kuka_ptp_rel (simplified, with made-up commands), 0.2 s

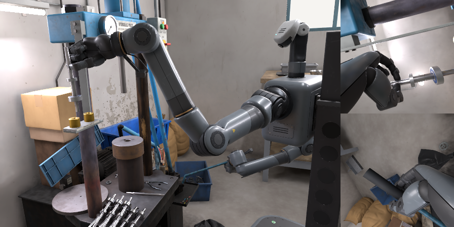R joints -4 11 -54 90 -49 -91 -90, 431 -154 512, 79 -61 0, -12 -16 -98, 17, tips 17 30 124, 25 63 125, 6 64 125, -14 64 121. L joints 14 71 55 92 39 -75 -61, 381 791 1122, 25 89 -38, -96 18 -21, 0, tips 17 -35 108, 25 -55 109, 6 -46 63, -14 -43 57. Torso joints 406. Base. Camera -315 1150 1168, 66 -71 -24, -74 -67 -4

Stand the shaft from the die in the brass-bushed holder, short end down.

R: GRIP(17.1)
L: PTP_REL {A1 -0.23, A2 -0.47, A3 -0.03, A4 0.12, A5 -0.13, A6 0.48, A7 -0.32}
